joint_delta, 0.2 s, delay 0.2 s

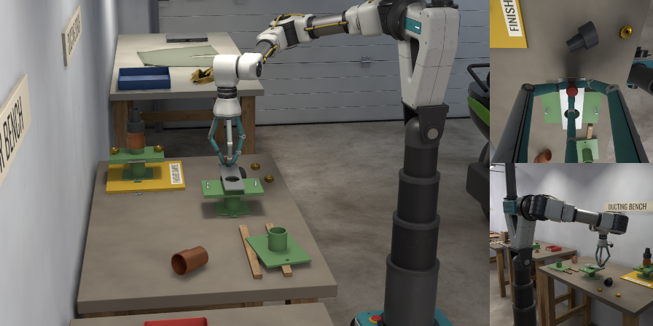R joints 74 45 -90 107 77 -80 -84, 557 -171 937, 0 5 -100, -84 54 3, 12, tips 0 -11 199, 12 7 199, -11 6 199. Torso joints 476. Camera 921 1996 1707, -18 -93 -33, -98 19 0

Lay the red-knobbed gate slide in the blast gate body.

R496499499497497504499488t500514495i482488492m519489491
